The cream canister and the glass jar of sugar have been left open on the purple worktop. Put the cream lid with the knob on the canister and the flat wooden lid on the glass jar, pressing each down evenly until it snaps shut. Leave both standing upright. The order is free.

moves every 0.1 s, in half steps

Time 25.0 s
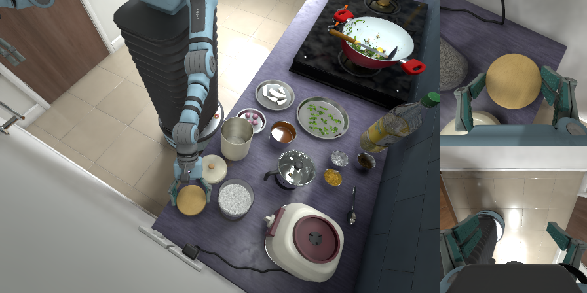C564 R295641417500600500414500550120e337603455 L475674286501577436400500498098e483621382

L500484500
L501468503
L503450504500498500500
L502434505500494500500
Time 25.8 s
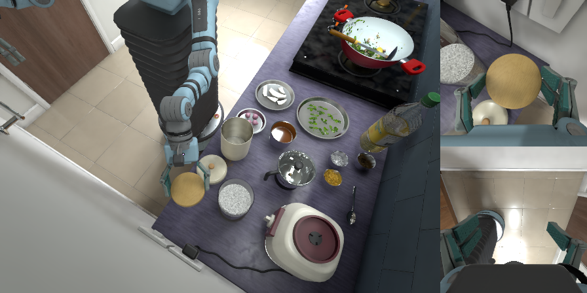C564 R295641417500600500414500550120e337603455 L476648288506576436400500491098e486620381

L513406504500486500500
L525414499500488500500
L546438491501488498500
L568458488501488498500
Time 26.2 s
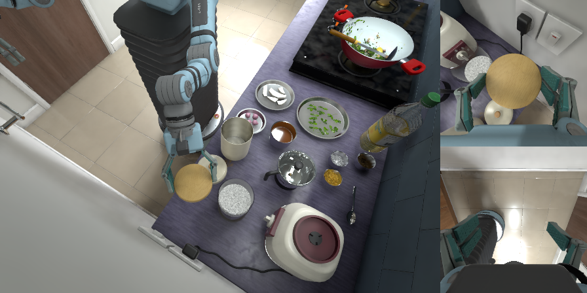C564 R294641417500600500414500550120e337603455 L483629288512577437402500481098e487612377

L584480483500488500500
L594494476500488500500
L590500479498490499500
L578504482498492499500
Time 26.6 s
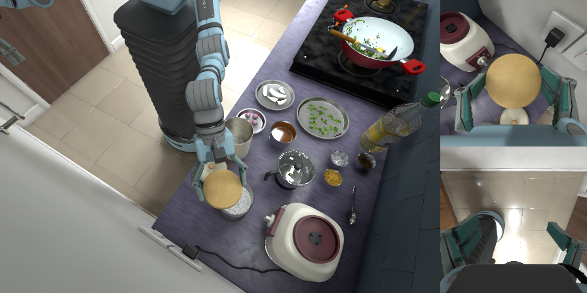C564 R295641417500600500414500550120e337603455 L500628284516577439403500474098e494604375

L557510487
L537514491498496499500
L518514495
L505510498
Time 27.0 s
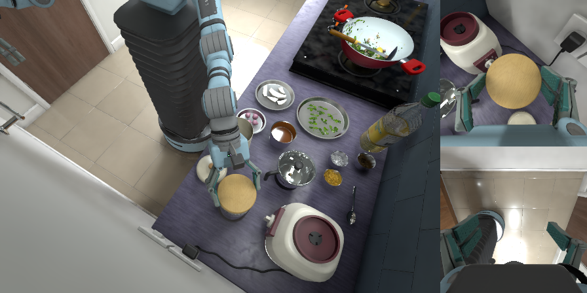C564 R295641417500600500414500550120e337603455 L509631281518577439404500471098e497601375

L499508502
L499506502
L500504500
hold
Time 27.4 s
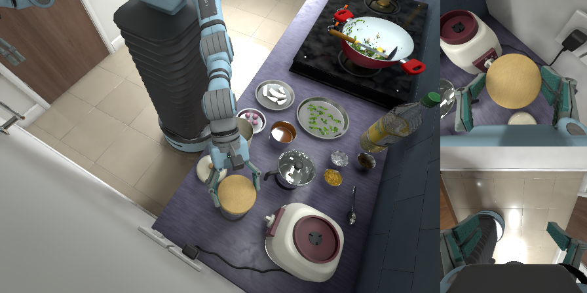C564 R295641417500600500414500550120e337603455 L509633281518577439404500471098e497602375

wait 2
L499500502
L499504502
L499506502
L499508502
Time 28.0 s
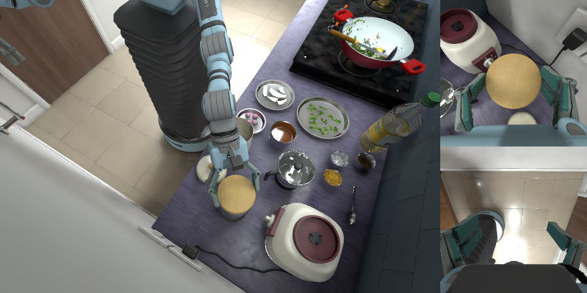C564 R295641417500600500414500550120e337603455 L509634281518577439404500471098e497603375

L500510500
L500510500
L500510500
L500510500
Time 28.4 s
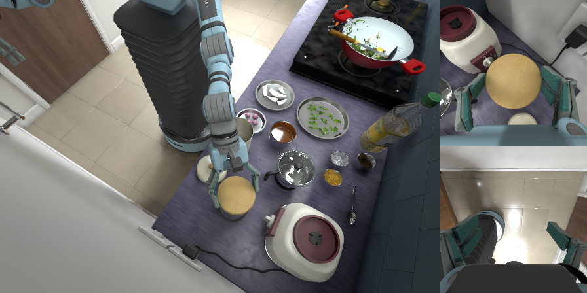C564 R295641417500600500414500550120e337603455 L509635281519577438404500471098e497604376

L500512500
L501516498
L501518498
hold
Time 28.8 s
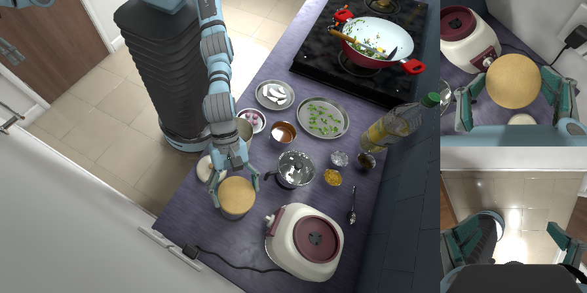C564 R294641417500600500414500550120e337603455 L509636281518576437404499471098e497604376

hold
L499516497503500499514
L499514497
L499506497
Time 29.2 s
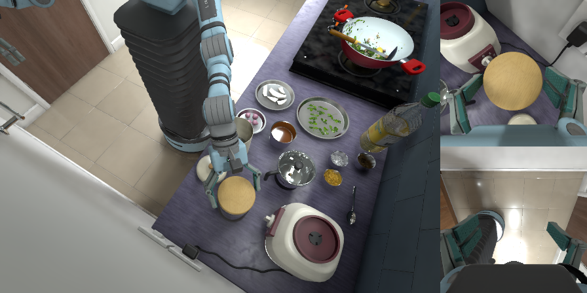C564 R295641417500600500414500550120e337603455 L509638281518576438404500471112e497604376

L500492500
L501474503
L499458506
L494448513
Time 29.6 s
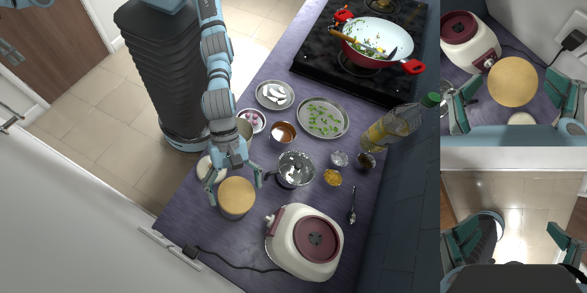C564 R295641417500600500414500550120e337603455 L509631282519576438404500471112e497603375

L491452518
L494470513
hold
hold
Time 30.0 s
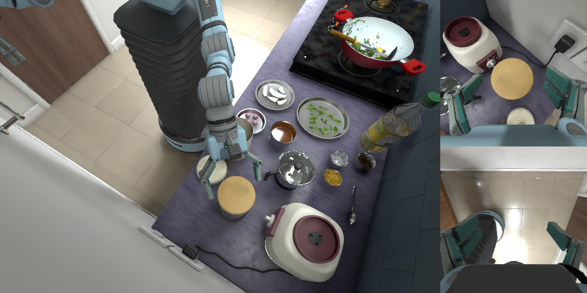C564 R295641417500600500414500550120e337603455 L508626284519576438404500471112e498603376

hold
L491500514500500500460
L481500531502502501460
L472506549503502499460
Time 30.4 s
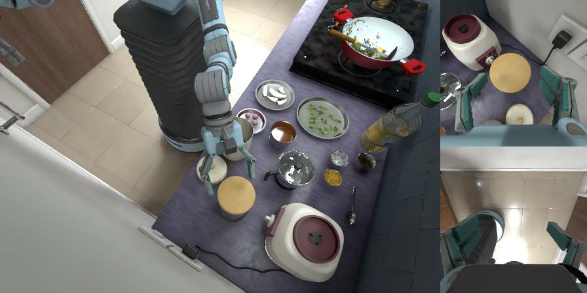C564 R295641417500600500414500550120e337603455 L506626287518576438404500471098e499607377

L466516561504502500460
L462528575505502503471
L459536585505502503500
L460538583506504501500
